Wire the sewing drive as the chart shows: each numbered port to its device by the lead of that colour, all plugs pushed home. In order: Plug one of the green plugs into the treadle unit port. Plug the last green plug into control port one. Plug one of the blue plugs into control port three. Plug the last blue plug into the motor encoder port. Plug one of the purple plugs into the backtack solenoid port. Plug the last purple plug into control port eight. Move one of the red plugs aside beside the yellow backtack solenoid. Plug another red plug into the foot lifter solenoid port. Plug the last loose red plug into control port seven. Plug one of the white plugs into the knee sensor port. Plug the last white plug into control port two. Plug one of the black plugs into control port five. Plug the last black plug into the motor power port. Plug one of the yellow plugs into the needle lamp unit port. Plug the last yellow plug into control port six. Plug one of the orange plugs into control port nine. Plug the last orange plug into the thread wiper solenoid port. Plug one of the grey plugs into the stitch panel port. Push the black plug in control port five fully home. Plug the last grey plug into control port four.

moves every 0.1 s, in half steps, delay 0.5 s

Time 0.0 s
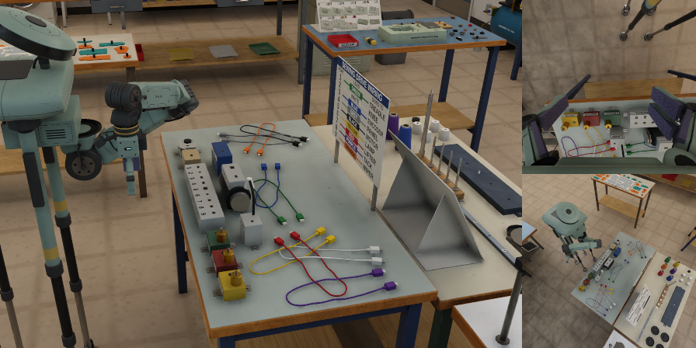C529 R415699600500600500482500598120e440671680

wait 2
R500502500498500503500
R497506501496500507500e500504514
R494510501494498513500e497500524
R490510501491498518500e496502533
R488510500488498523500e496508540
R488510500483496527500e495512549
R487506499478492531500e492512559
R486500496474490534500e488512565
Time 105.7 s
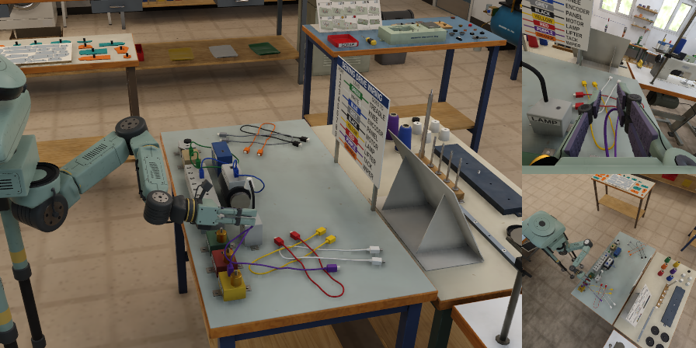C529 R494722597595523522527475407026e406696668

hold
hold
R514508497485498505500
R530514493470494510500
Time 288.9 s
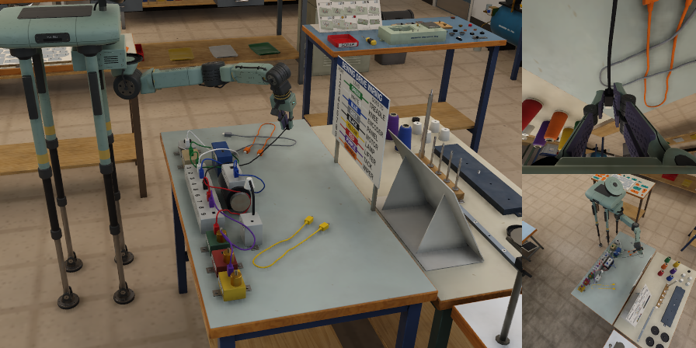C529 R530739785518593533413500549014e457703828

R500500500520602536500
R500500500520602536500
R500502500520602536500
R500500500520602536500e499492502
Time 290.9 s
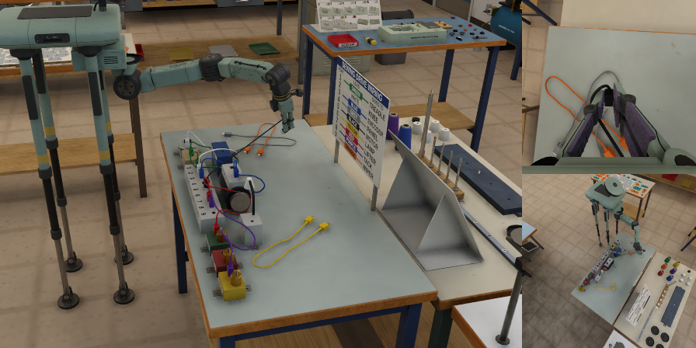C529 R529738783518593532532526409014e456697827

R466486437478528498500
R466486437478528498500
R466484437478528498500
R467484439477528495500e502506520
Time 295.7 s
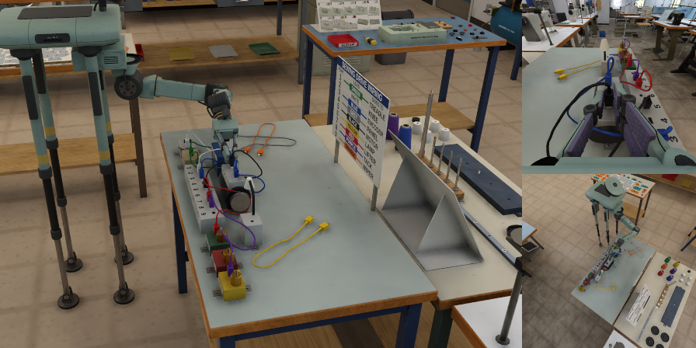C529 R478727695520539410402498478014e458730836

R501526498508500503500
hold
hold
R501532498510500504500
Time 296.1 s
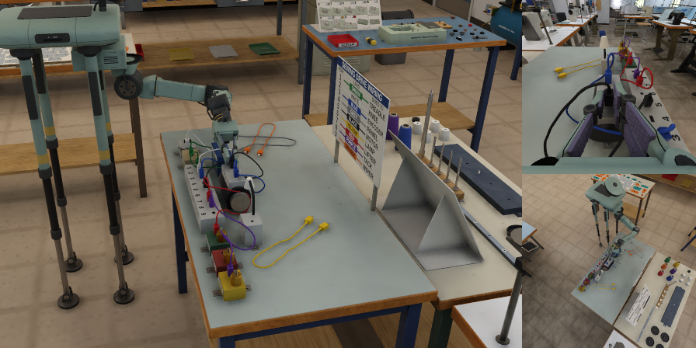C529 R478729695520539410402499478014e458731836

R501538498512500503500
hold
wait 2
R501520498505500503500
R501504498501500503500
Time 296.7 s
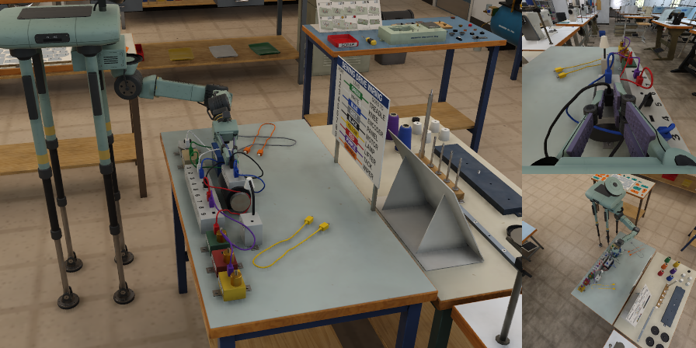C529 R478729695519539410402498478014e458731836

R501498498
R501496498500500500500
hold
hold
R500498500498500499512
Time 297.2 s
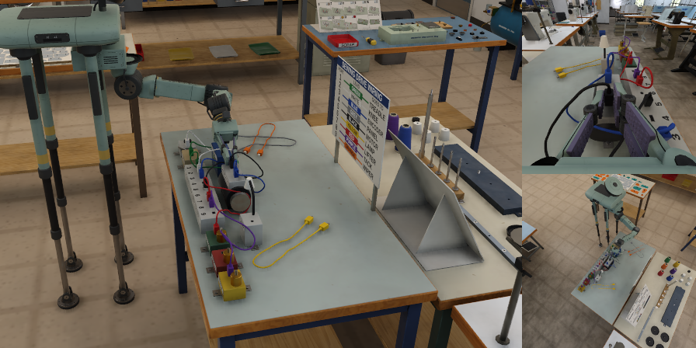C529 R478729695520539410402499478014e458731836

R500500500
hold
hold
hold
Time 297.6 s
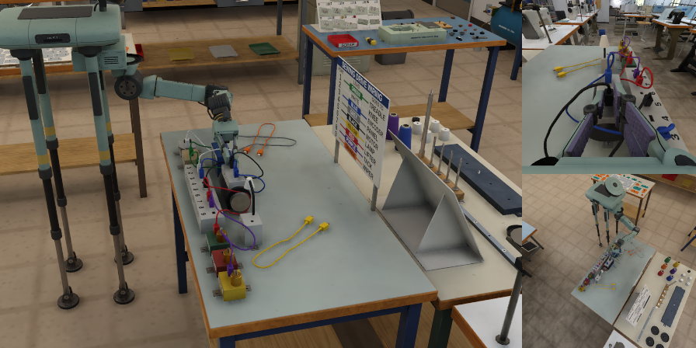C529 R478729695519540410402498478014e458731836

hold
hold
R494472525e502478523
R489442545e503466537
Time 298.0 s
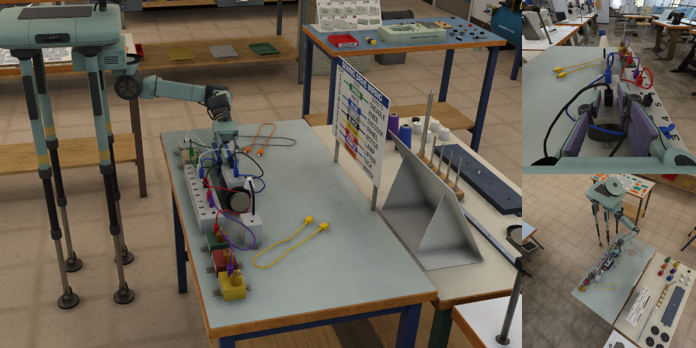C529 R478729695519539410402498478026e458731836

R492420540e503456525
R496418518501498503500
R498426503502494513500
R497446501501490522500
R500466500500488526500
R502482501501488524500
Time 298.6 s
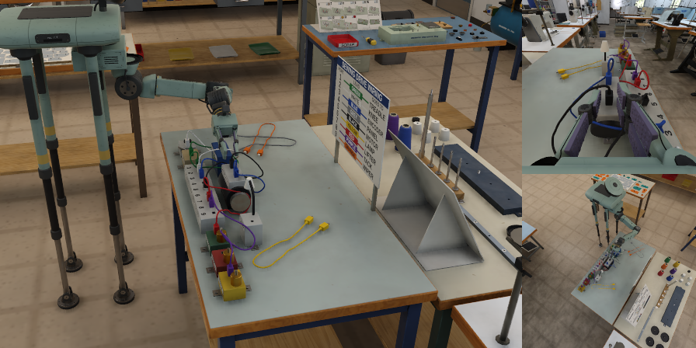C529 R477723700520539410402498478026e458727841

R500494500502492515500
hold
R500500500499498502500
hold
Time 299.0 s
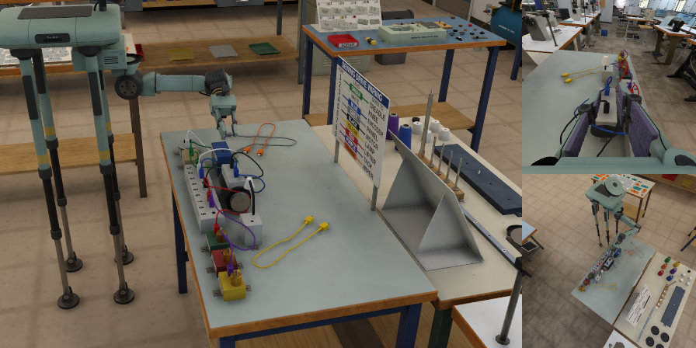C529 R476707702520541411404490474026e459718840

hold
Re500492504
Re498466515
Re495444523
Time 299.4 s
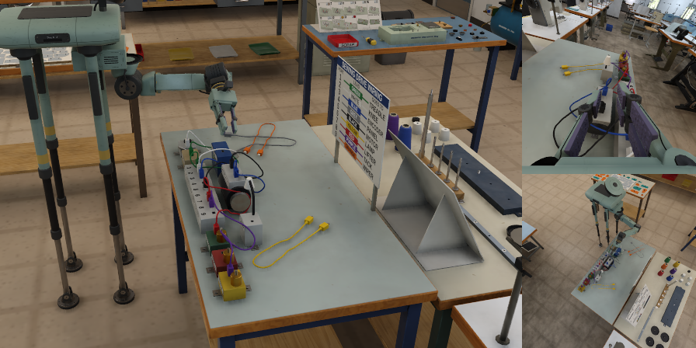C529 R476705702520545413408479468026e459716838

Re492436524
R500500500e490434520
Re488436516
Re483432516
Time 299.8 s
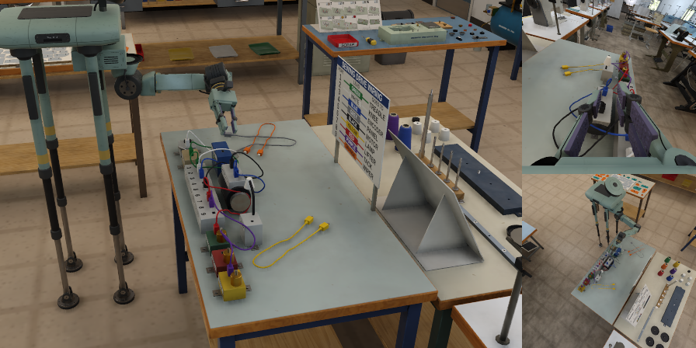C529 R476705702520544413408478468026e459715838

Re486450508
hold
hold
hold
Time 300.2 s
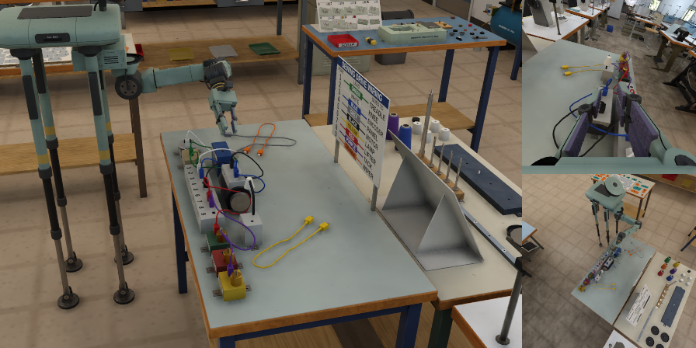C529 R476705702520544413408478468026e457702843

hold
hold
B500499500
B499496500
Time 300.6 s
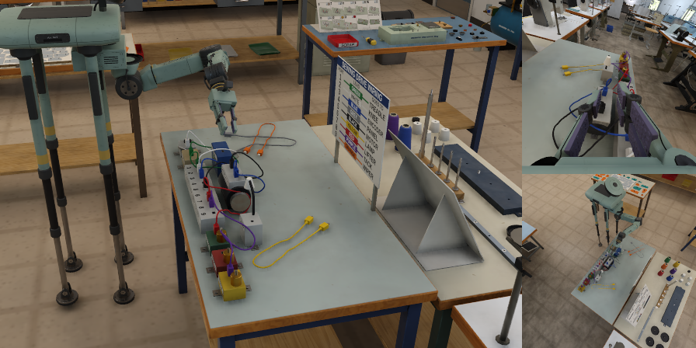C529 R476705702520544413408478468026e455692845

B499494500
B499492500
B498489500
B498486500
B498484499
B497482499
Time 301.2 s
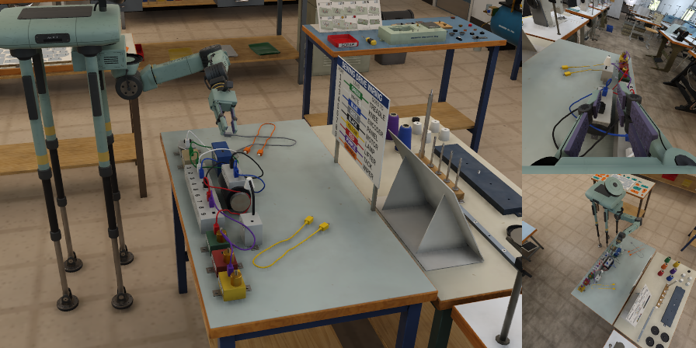C529 R476705702520544413408478468026e455693844

B497480500
B497478500
B496476500
B496474500
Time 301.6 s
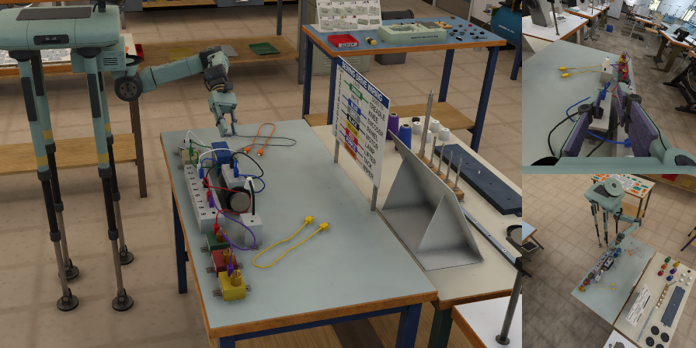C529 R476705697520544413408478468026e455693839

B496471499
B495469499
B495468499
B495467500
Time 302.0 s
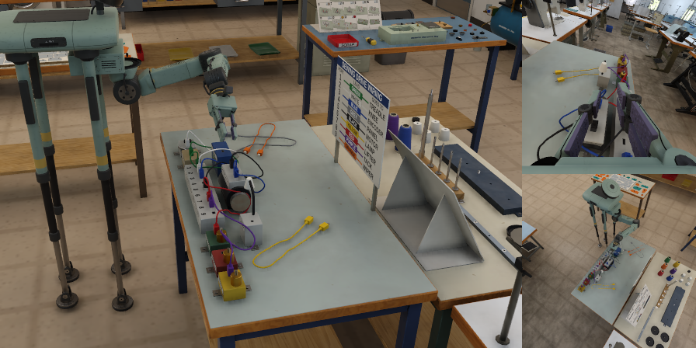C529 R476705688520544413408478468026e455693831

B495465500
B494462500
B494461499
B494461499
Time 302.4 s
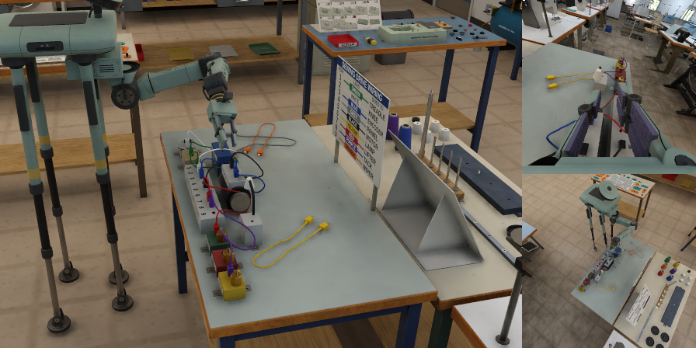C529 R477705675520544413408478468026e456693818

B494459499
B493458499
B493457499
B493456500
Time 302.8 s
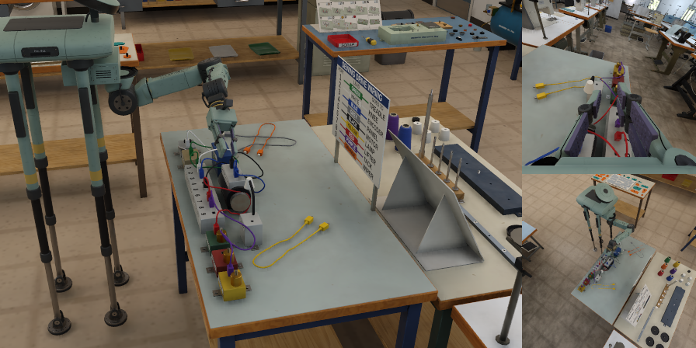C529 R477705660520544413408478468026e456693802

B493455500
B493455499
B493455499
B493454499
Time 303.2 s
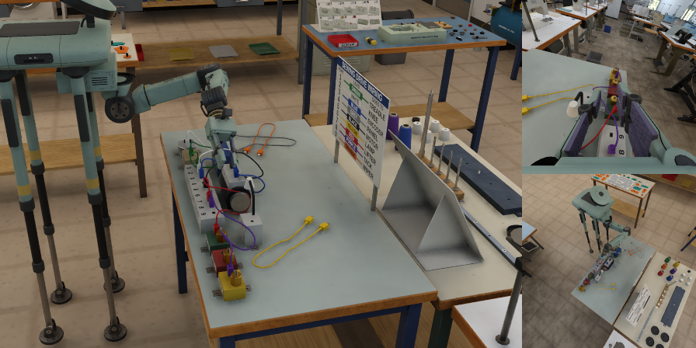C529 R477705641520544412408478468026e457693784

B493454499
B493453499
B493454500
B493453500
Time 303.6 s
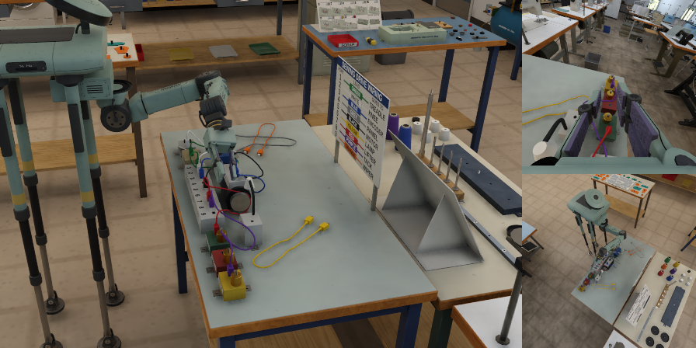C529 R477705621520544412408478468026e457693764

B493455499
B493455499
B493455499
B494456499
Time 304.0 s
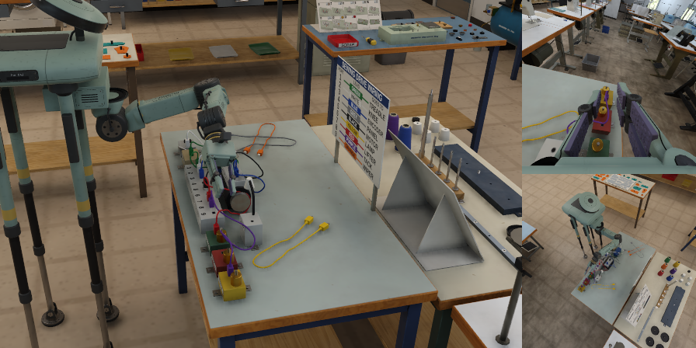C529 R477705601519544412408478469026e458693744

B494457499
B494458500
B493459500
B494460499
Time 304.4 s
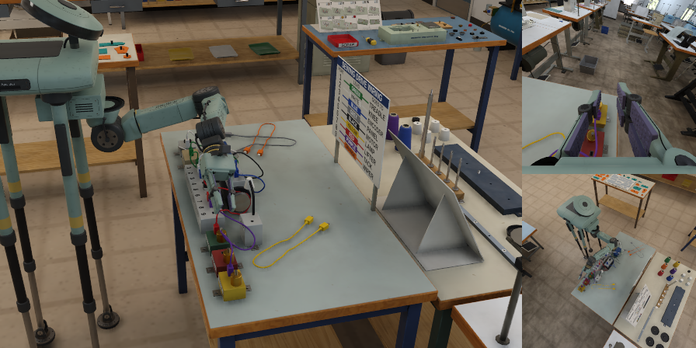C529 R478705580519544412407478469026e458693723

B494461499
B494462499
B494464500
B495466500
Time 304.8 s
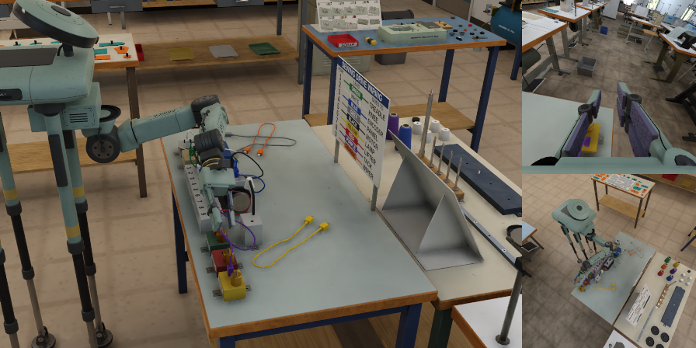C529 R478705561519544412407478469026e459693704

B495468499
R502500501 B495469499
B496471500
B496473500
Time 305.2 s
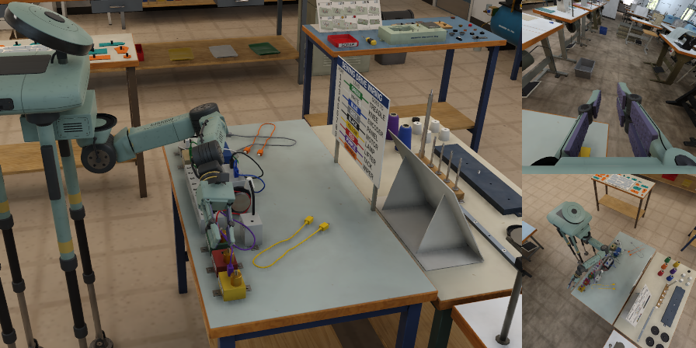C529 R478705543519544412407478469026e459693686

B496475499
B497478499
B497480500
B497482500
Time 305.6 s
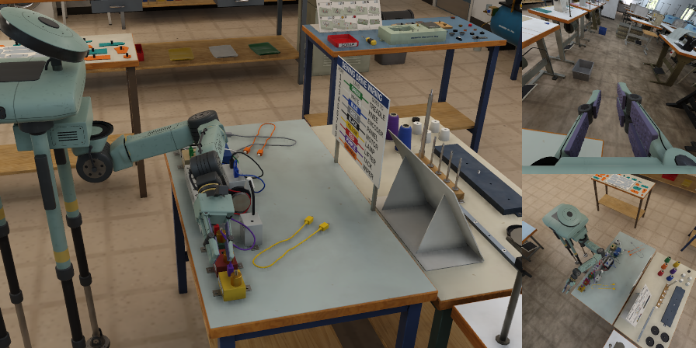C529 R478705529519544412407478469026e459693672

B497484500
B498487500
B499489500
B499491500
